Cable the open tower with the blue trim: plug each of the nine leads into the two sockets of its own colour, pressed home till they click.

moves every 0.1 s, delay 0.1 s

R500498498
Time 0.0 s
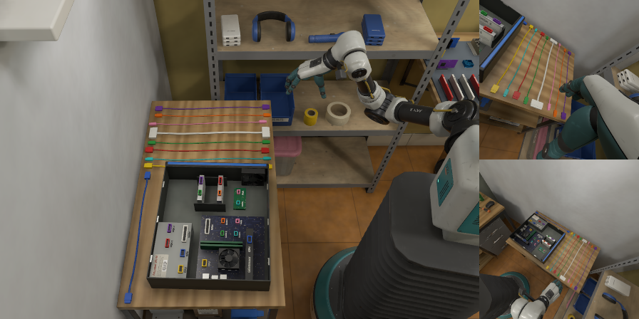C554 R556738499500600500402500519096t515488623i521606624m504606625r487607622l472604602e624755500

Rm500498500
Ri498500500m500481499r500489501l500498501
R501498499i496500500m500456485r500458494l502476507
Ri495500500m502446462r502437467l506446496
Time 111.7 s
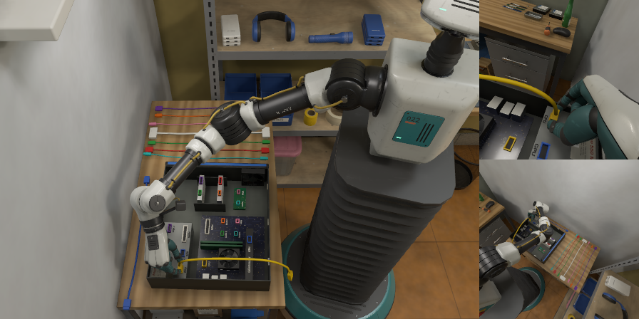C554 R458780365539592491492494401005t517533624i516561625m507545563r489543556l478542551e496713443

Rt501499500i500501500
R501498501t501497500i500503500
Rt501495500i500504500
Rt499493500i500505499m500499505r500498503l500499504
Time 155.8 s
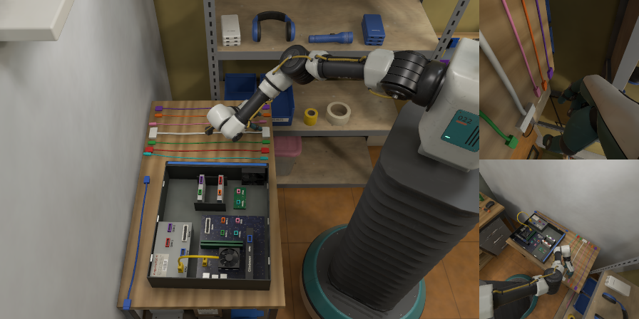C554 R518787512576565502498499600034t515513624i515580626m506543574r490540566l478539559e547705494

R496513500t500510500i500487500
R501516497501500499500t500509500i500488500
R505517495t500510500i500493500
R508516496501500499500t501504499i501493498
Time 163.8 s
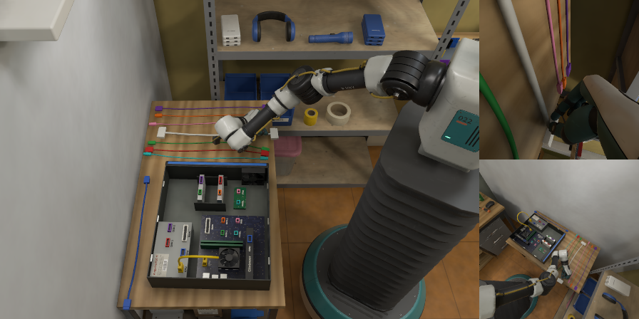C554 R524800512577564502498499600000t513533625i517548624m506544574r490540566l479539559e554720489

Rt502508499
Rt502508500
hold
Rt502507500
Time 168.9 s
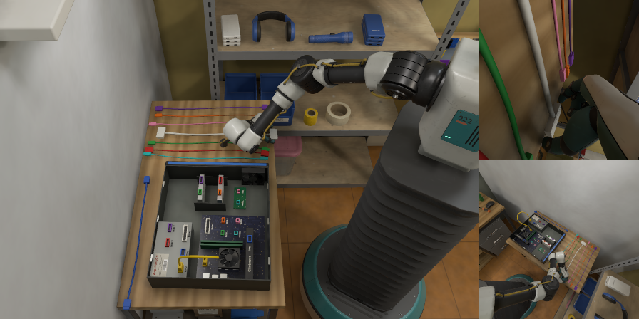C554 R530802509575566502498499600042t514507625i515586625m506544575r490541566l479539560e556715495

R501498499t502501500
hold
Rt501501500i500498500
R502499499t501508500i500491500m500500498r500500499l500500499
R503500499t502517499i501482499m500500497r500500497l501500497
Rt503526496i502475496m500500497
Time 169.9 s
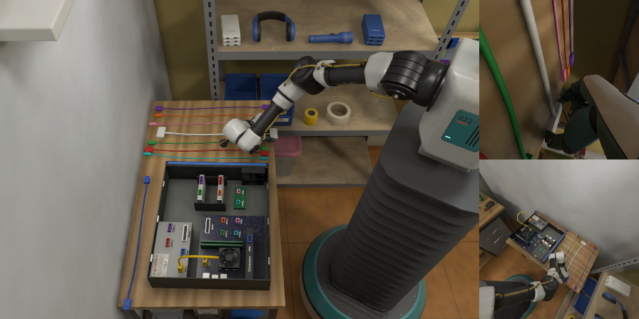C554 R531802509575566503498499600030t513515624i515577625m506544569r490541561l479540555e556715495

Ri501500500m500500499r500501500l500501500
Rt502502500i501498500m500500502r500500502l500500502
Rt502510499i501490499
Rt502520497i502482497m501500500r500501500l501500500
Rt503527495i503474494m500500497r500501497l501501498
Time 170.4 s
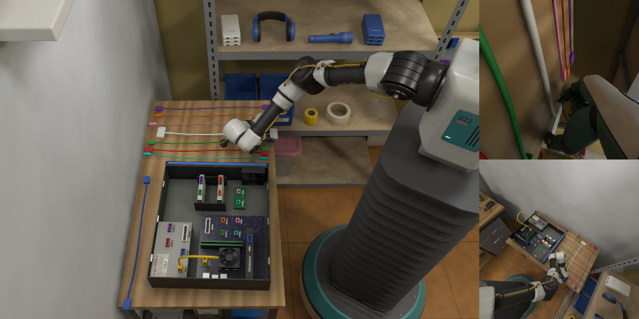C554 R531802509575566503498499600031t513514624i515577625m506544570r490541562l478540556e556716495

hold
Rt504527495i504474494m500500497r500500497l500500498
Rm500500497r500501497l500500498
Rt503527494
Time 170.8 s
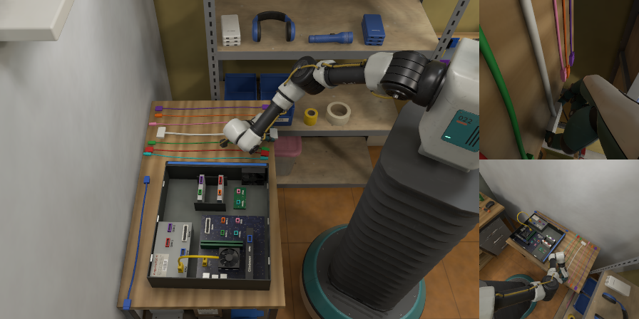C554 R531802509575566502498499600029t513516624i515576625m506544566r490541559l479541553e556716495

hold
Rm500501498r499501499l500501499
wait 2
R501498499
R501495499
R500492499
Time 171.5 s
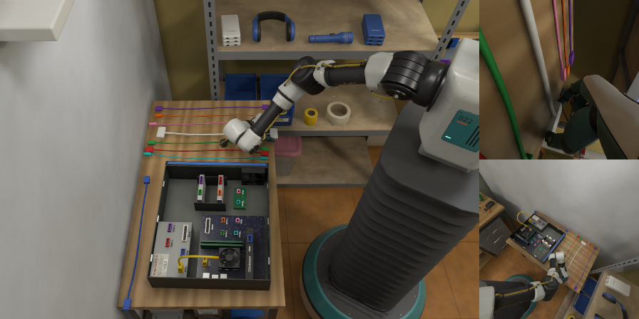C554 R531802509575566502498498600030t514516624i515577625m506545563r490543556l478542552e556715495

R500488499
R501485498
R501483499
R501487499
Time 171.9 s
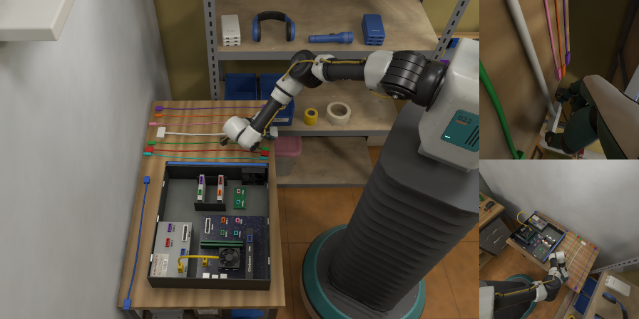C554 R531799509575566502498499600030t514516624i516577625m506545563r490543556l478542552e554710498

hold
hold
hold
R497489499t504529493i502470492r500500499l500500499
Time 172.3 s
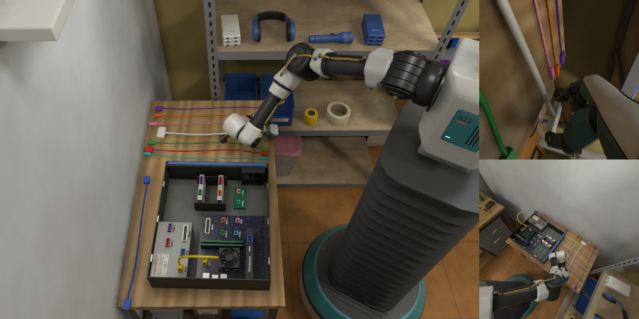C554 R531796509575566502498499600030t514516624i516577625m506545563r490543556l478542552e552705499

R493482496499499500500t504532491i503467490
R487479483495495498500t504533491
R485481468491492496500
R482484454487488495500
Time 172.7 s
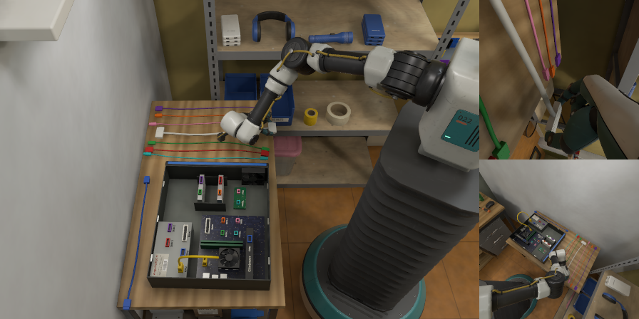C554 R528791507576565503495502600029t514516624i517577625m506545563r490543556l478542551e547699498

R482486447484485494500
R482485445483483495500
R482482446483483495500
R482478447484482496500
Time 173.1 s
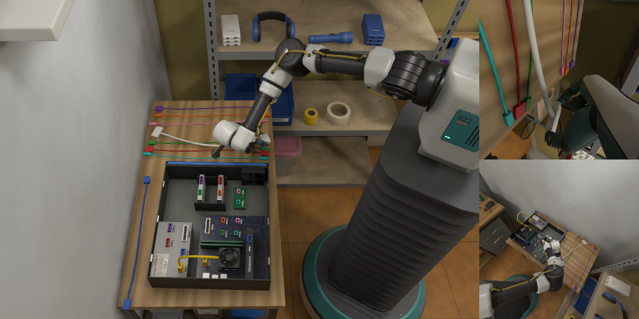C554 R521786487580560505476523594029t514516624i517577625m506545563r490543556l478542551e543697493

R483476448485481496500
R485475453486482497500
R487475458487483498500
R489478468490486499500
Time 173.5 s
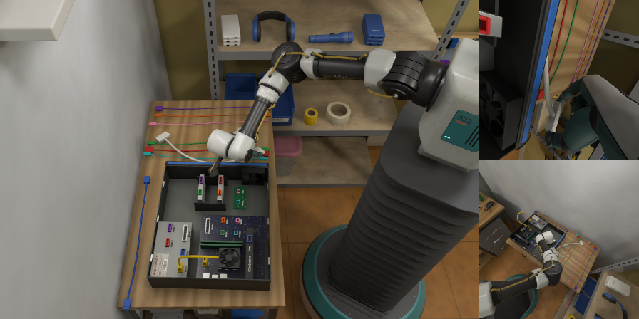C554 R514777467581557514456544578029t514516624i517577625m506545563r490543556l478542551e540698488

R492483477493490499500
R497490488
hold
hold
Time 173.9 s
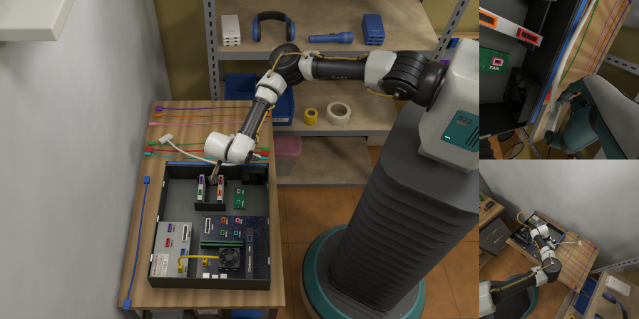C554 R510770457579557520446552566029t515517624i517577625m506545562r490543556l478542551e538697486

hold
hold
Rt504532491
R502499500
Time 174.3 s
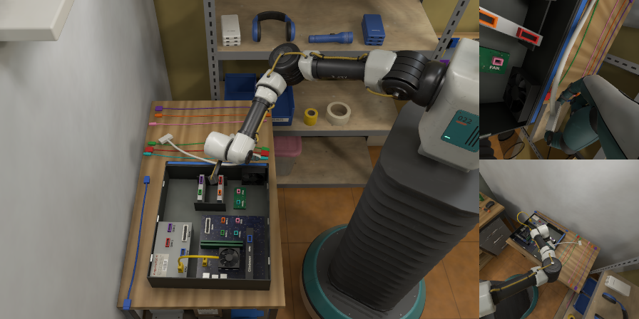C554 R510770457580557520446552566029t515517624i517577625m506545562r490543556l478542551e538697486

hold
hold
R501498499500499501500
hold
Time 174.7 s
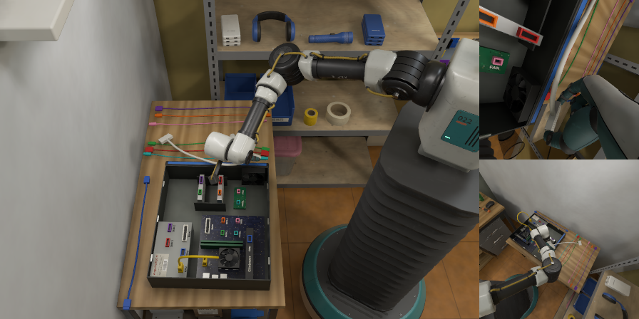C554 R510771457579557520446552566029t516517624i517577625m506545562r490543556l478542551e538697486

hold
B505503497
B513509491
B523516484
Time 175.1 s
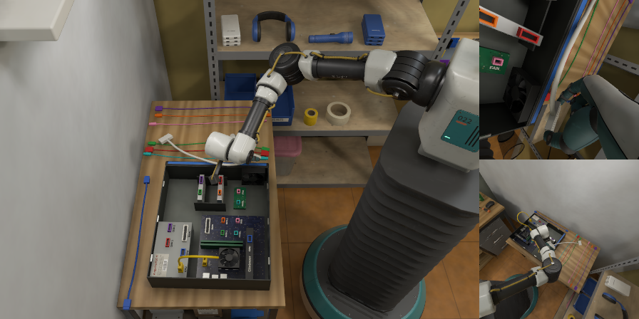C554 R510771457579558520445552566029t516517624i517577625m506545562r490543556l478542551e538697486

B532523479
B540528474
B546531470
B550533468
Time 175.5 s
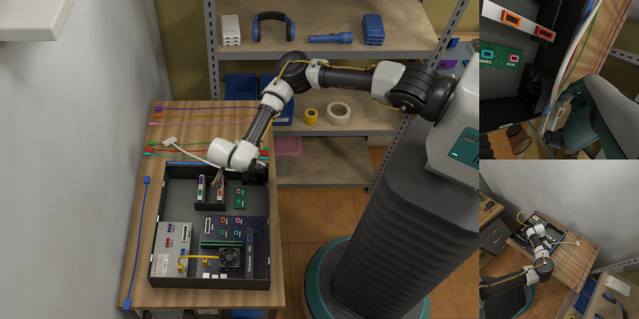C554 R514770448580558515450552569029t516517624i517577625m506545562r490543556l478542551e543697477

B551534467
B550534467
B548532468
B543529471
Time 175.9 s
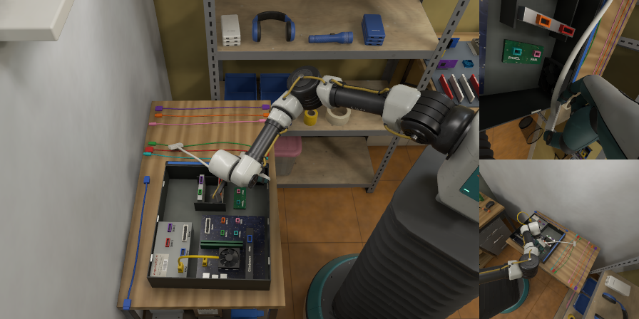C554 R518771435581558507457552574029t516517624i517577625m506545562r490543556l478542551e549697461

B537525476
B529520481
B520514487
B509507493
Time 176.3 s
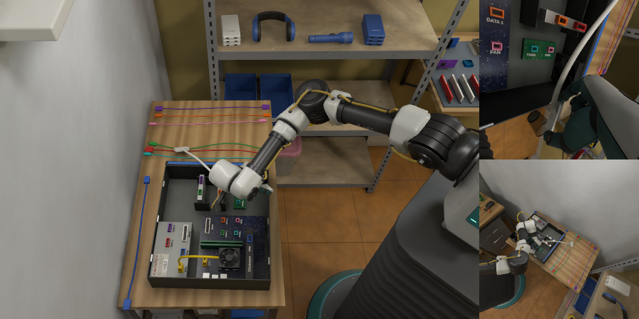C554 R520771426582558502462552577029t516517624i517577625m506545562r490543556l478542551e554697449

hold
R503498503
hold
R502497497500500500500t501532491i502466489
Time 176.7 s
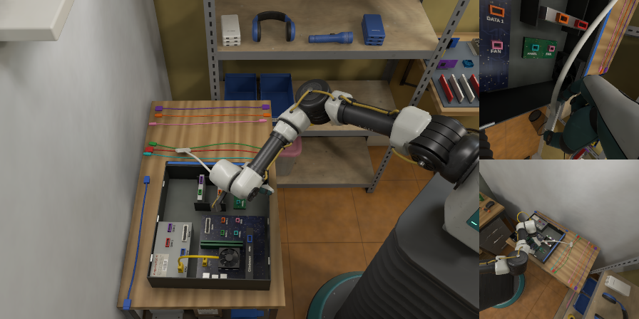C554 R520771426582558501462552577029t516517624i517577625m506545562r490543556l478542551e554696447

hold
hold
hold
hold
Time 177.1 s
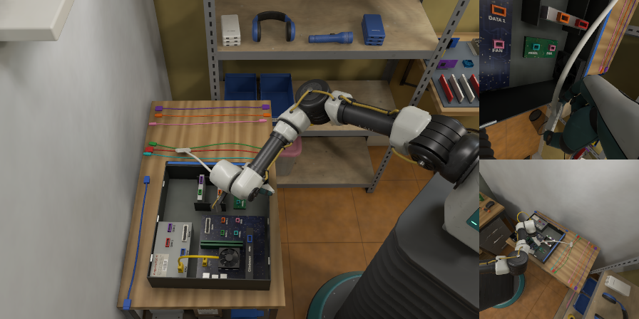C554 R521771425582558501462552577029t516516624i514577625m506545562r490543556l478542551e554697447

hold
R498501499502501504500
R494504498504503509500t500532491i506467490
R489507497506505514500
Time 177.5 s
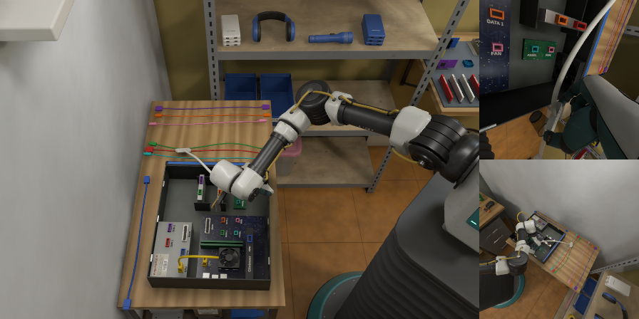C554 R520772425580560501462550578029t516516624i514577625m506545562r490543556l478542551e554697447

R484508497507507518500
R480509495507509522500
R478509493507510525500
R477507491507511526500
